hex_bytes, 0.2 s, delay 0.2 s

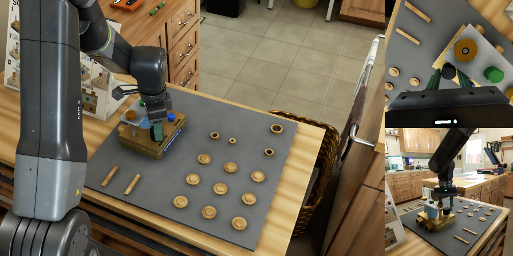R -103 760 753, 0 100 0, -26 0 96, 41. Base. Camera 1677, 0 71 71, 100 1 0

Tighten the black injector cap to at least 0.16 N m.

800800800805802832C49800800800
